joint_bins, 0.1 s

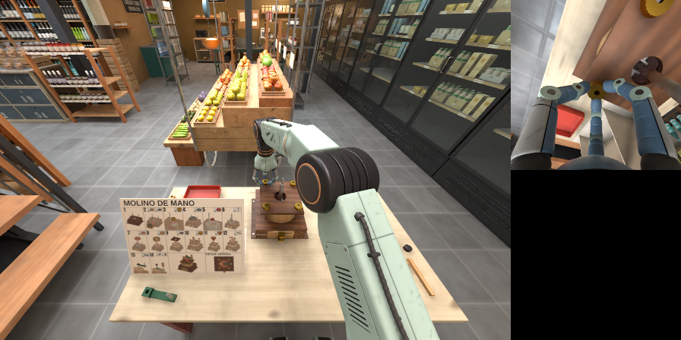R joints -16 41 58 -4 72 -163, 591 167 185, -1 -3 -100, -100 0 1, 21, tips 0 -18 145, 17 10 146, -15 10 145. Torso joints 222. Base. Head 0 41. Camera 59 210 717, 75 0 -66, 0 -100 0

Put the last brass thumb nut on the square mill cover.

128 128 129 128 127 128 12 128 128 128 128 128 128 128 128 128 128 128 128 128 128 128
